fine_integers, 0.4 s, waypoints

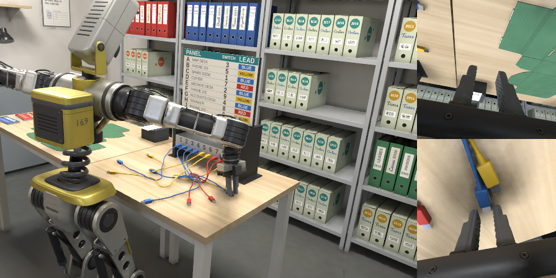R 395 -403 24, -9 -19 -98, 90 -43 0, 20. L 379 379 185, 49 -9 -87, 18 98 0, 29. Base. Camera -805 -940 647, 84 46 -30, 50 -86 7
39479,-40269,2431,25504,16129,-2700,1979,37897,37856,18492,2338,26095,-629,2879,0,0,0

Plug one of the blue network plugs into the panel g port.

39408,-40338,1520,25497,16136,-2676,1979,37878,37858,18498,2338,26095,-629,2879,-4,-1,-1
